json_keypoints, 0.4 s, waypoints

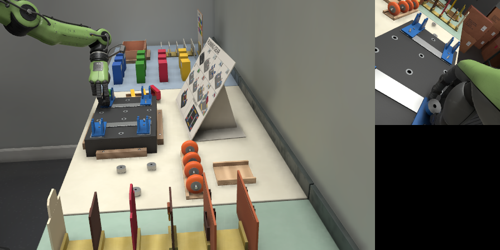R 389 -535 81, -1 -1 -100, -95 -30 1, 15, tips 10 29 123, 26 62 126, 5 57 124, -10 43 55. Base. Camera -848 -1188 566, 88 25 -39, 26 -96 -3
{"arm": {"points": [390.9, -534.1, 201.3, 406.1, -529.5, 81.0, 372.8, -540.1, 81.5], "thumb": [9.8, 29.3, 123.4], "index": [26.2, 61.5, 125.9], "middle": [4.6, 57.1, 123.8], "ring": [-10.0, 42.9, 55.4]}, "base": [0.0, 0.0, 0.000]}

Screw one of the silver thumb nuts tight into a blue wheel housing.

{"arm": {"points": [391.4, -536.4, 201.6, 415.1, -529.2, 81.3, 365.5, -544.9, 81.9], "thumb": [13.0, 20.6, 123.3], "index": [25.4, 71.4, 124.9], "middle": [5.2, 69.9, 123.9], "ring": [-10.0, 40.9, 60.4]}, "base": [0.1, 0.0, 0.000]}
